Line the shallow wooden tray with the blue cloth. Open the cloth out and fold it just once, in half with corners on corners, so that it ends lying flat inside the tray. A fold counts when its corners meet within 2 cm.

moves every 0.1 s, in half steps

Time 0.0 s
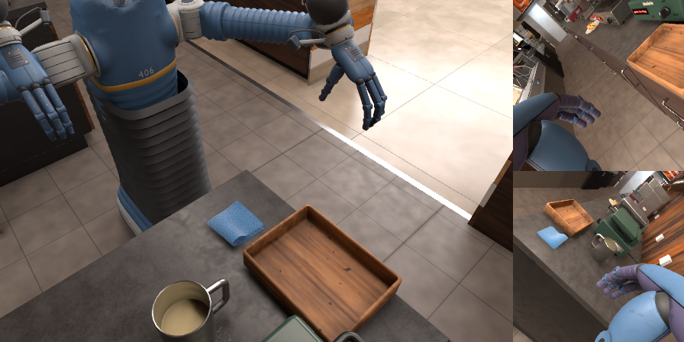C545 R388621411500600500564500423116t515473639i523611642m506611642r489611637e267629414 L546634429500600500436500577116t515527639i523389642m506389642r490388637e554643552

R502496504 L500496504
R511500500500508500500t500503501i500496500m500496500r500496500 L500496504
R528508495500520500500t500506502i500493500m500493500r500493500
R543514493500530500500t500509502i500490500m500490500r500490500
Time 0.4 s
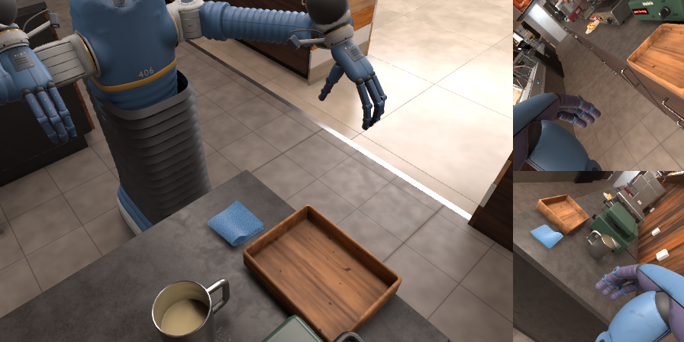C545 R392623410500600501557501418113t515478640i523605642m506606642r489606637e270628412 L546634429500600500436500577116t515527639i523389642m506389642r490388637e554643552

R553518491500534500500t500510501i500490500m500490500r500490500
R554518488500538500500t500509503i500490500m500489500r500489500
R554520488498538501500t500509501i500490500m500489500r500489500
R554520488498538501500t500511500i500489500m500489500r500489500e571476472
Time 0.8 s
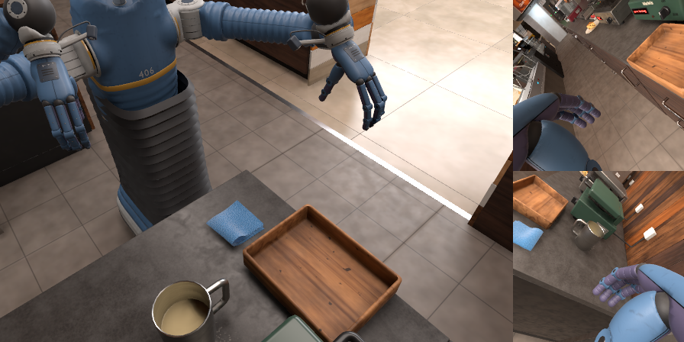C545 R403627406500600501532501405086t515490643i523592642m506591642r490592637e282624406 L546634429500600500436500577116t515527639i523389642m506389642r490388637e554643552

R554520490500538500500t500512500i500489500m500489500r500490500e569470477
R556518489500538500500t500505500i500489500m500489500r500490500e567456484
R555520487500538500500t500504500i500495500m500495500r500495500e560446492
R554518488500538500500i500495500m500495500r500495500e563434499
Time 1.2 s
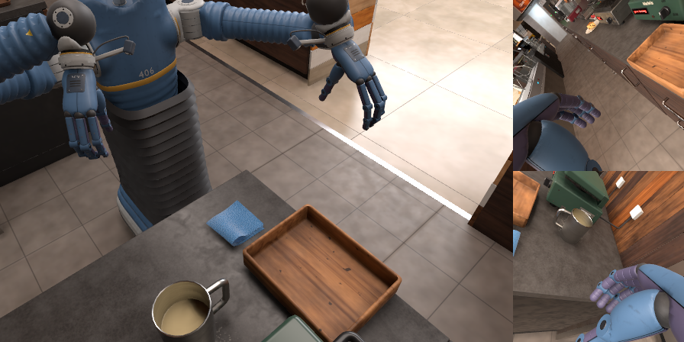C545 R415632403500600502504502400069t515497643i523580642m506580642r490581637e295614403 L546634429500600500436500577116t515527639i523389642m506389642r490388637e554643552

R554518488500538500500t500506499i500496500m500497500r500496500e560432503
R554518490500538500500m500497500e568430506
R554520490498538501500t500505501e569428510
R554518488498538501500e573428513 L501496502
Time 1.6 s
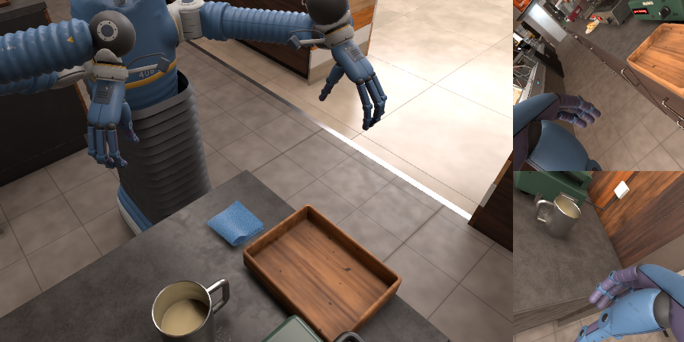C545 R427637400500600502476502403059t515503643i523577642m506577642r490578637e308599404 L546634429500600500436500577116t515527639i523389642m506389642r490388637e554643552

R554516488500538500500t500504500e577428517
R554518488499538498500i500498500m500498500e581430522
R554520488499538498500i500501500m500499500e585430527
R554518488500538500500i500501500e590444523
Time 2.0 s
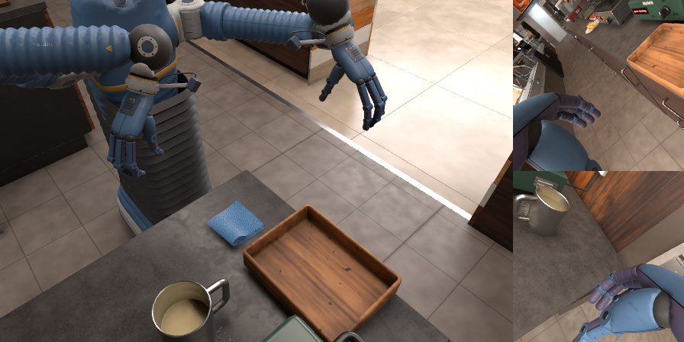C545 R438642397501600502449502414055t515506644i523576642m506576642r490578637e324584409 L547634429500600500436500577116t515527639i523389642m506389642r490388637e554643552

R554516488500538500500i500501500m500501500e593450524
R554520488500538500500e595466518
R553518486499538498500e593488508
R553520486499538498500e591506500
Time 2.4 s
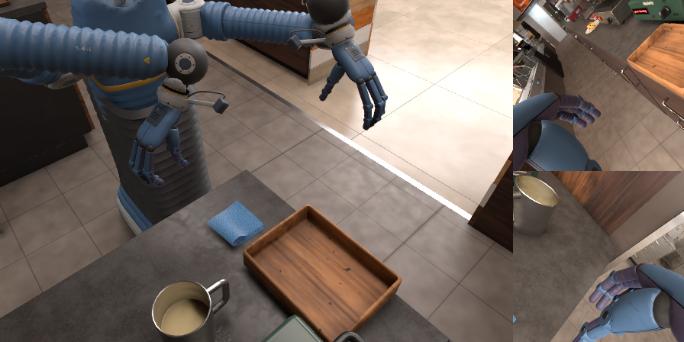C545 R450647394502600502427503432055t515507644i523577642m506577642r490578637e342576414 L547634429500600500436500577116t515527639i523389642m506389642r490388637e554643552

R553520486500538500500
R553518486500538500500
R553520486499538498500e588514504
R551520487499538498500e591496520
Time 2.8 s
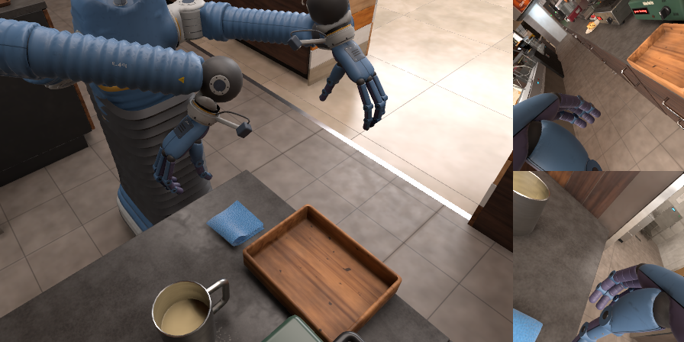C545 R462652391502600502411503455055t515507644i523577642m506577642r490578637e359578414 L547634429500600500436500577116t515527639i523389642m506389642r490388637e554643552

R552518489499538498500e592500522
R552516489500538500500
R553522486500538500500
R552522484499538498500
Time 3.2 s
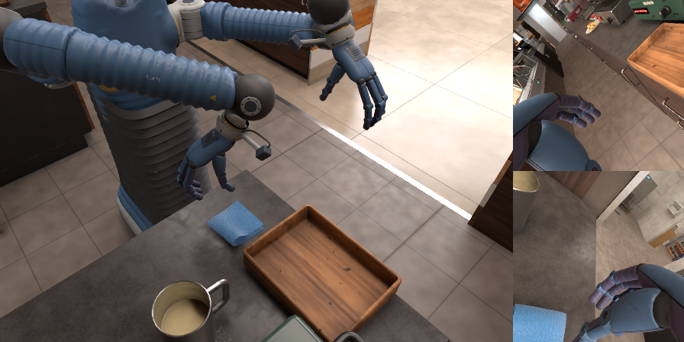C545 R473657388503600501402503482055t515507644i523577642m506577642r490578637e375579418 L547634430500600500436500577116t515527639i523389642m506389642r490388637e554643552

R550520485499538498500
R545516488499534498500
R537514491499528498500
R522508495500518500500 L496496502
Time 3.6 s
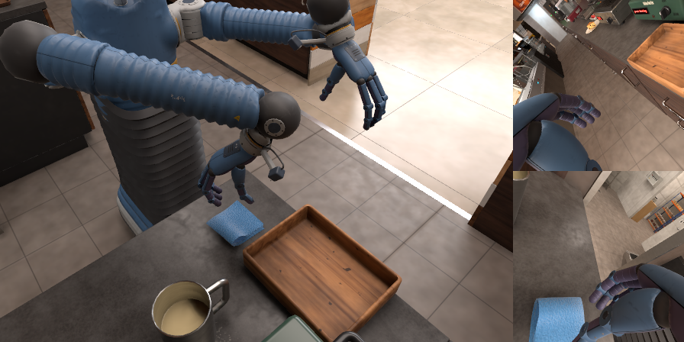C545 R483661385503600500400503505055t515507644i523577642m506577642r490578637e388587418 L547634429500600500436500577116t515527639i523389642m506389642r490388637e554643552

R508500499500508500500
hold
R496496500
hold
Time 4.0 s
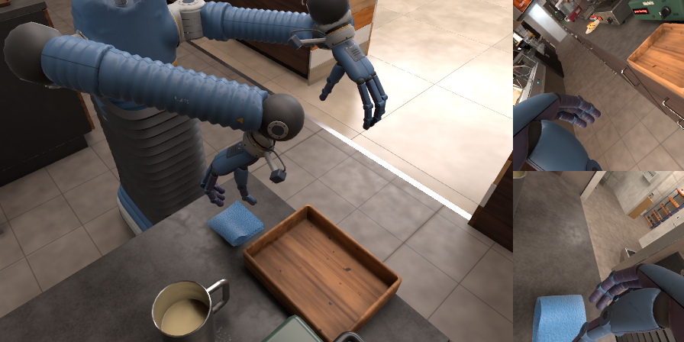C545 R483661385503600500400503507055t515507644i523577642m506577642r490578637e390588418 L547634430500600500436500577116t515527639i523389642m506389642r490388637e554643552

hold
hold
R496494500
R494494501e510504502
hold
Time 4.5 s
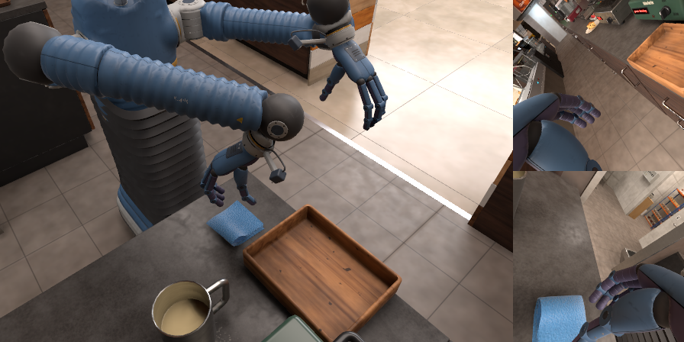C545 R483661385503600500400503507055t515507644i523577642m506577642r490578637e390587419 L547634429500600500436500577116t515527639i523389642m506389642r490388637e554643552

hold
hold
R497504499
R501524497
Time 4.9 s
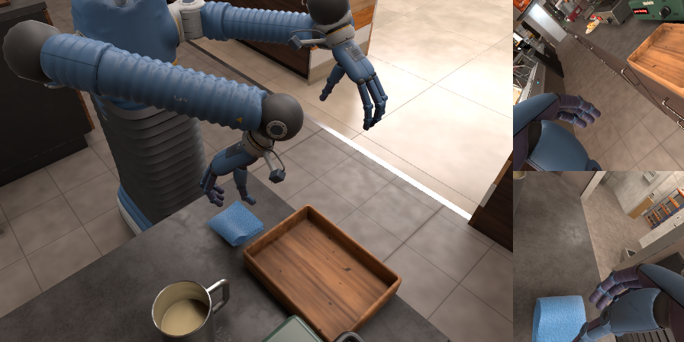C545 R483661385503600500400503507055t515507644i523577642m506577642r490578637e390587419 L547634429500600500436500577116t515527639i523389642m506389642r490388637e554643552

R504544494
R504554494
R502554495
R499548498
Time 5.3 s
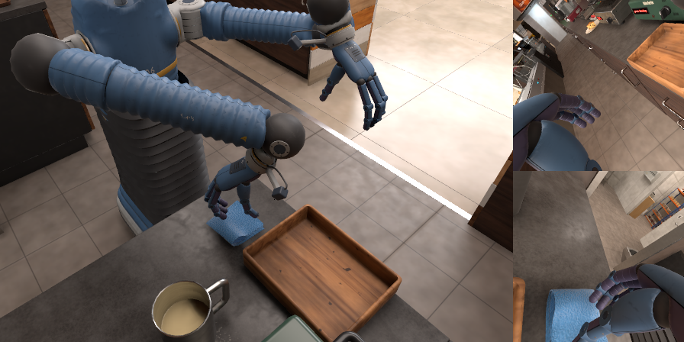C545 R485672384503600500400503507055t515507644i523577642m506577642r490578637e392593416 L547634429500600500436500577116t515527639i523389642m506389642r490388637e554643552

R498536501
R496520502499500498500
R496508502
R496502502
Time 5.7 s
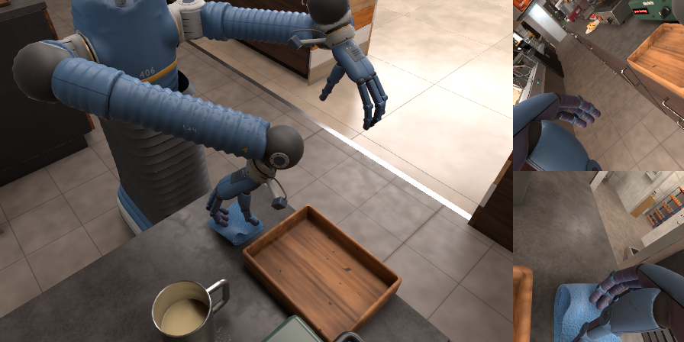C545 R485678384504600500400504507055t515507644i523576642m506577642r490578637e392596415 L547634429500600500436500577116t515527639i523389642m506389642r490388637e554643552

R498502501
R497500499
R497500499
hold
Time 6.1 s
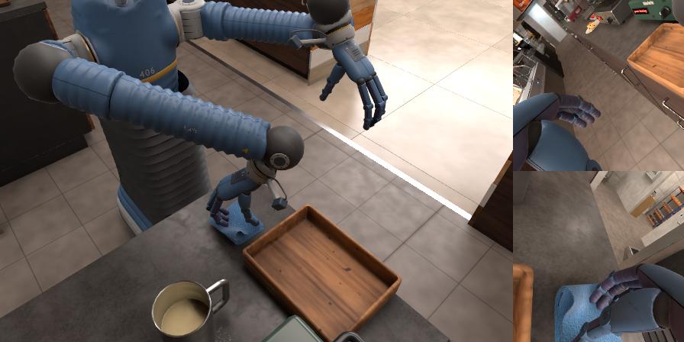C545 R485678384503600500400503507055t515507644i523576642m506577642r490578637e392596415 L547634430500600500436500577116t515527639i523389642m506389642r490388637e554643552

Ri501502500
Rt499498500
hold
R496500500
Ri500502501
Rt500501500i500499501m500498500r500498500
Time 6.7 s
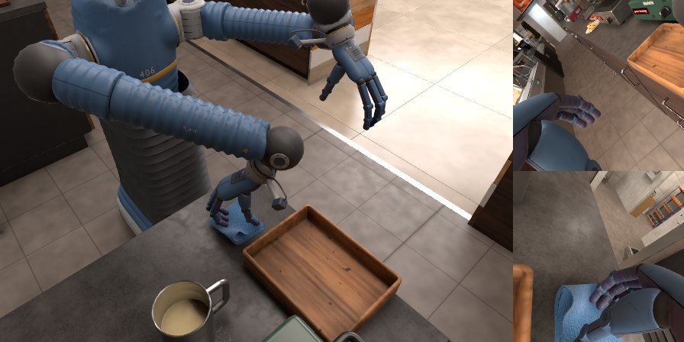C545 R485679384503600500400503507056t515505644i523576642m506577642r490578637e392596415 L547634430500600500436500577116t515527639i523389642m506389642r490388637e554643552

Rt500504500i500496501m500495500r500495500
R498502501i500496500r500495500
Rt500505500i500495500m500495500r500495500
Rt500505500i500495500m500495500r500495500
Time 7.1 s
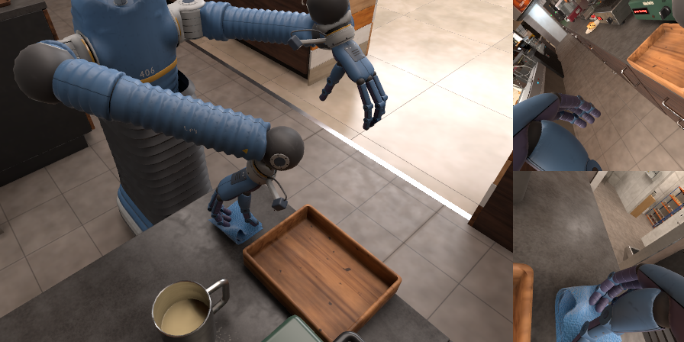C545 R485679384503600499400504507047t515509644i523572642m506571642r490571637e392596415 L547634430500600500436500577116t515527639i523389642m506389642r490388637e554643552

Rt500505500i500495500m500495500r500495500
Rt500505500i500495500m500495500r500495500
Rt500505500i500495500m500495500r500495500
R496502500t500505500i500495500m500495500r500495500
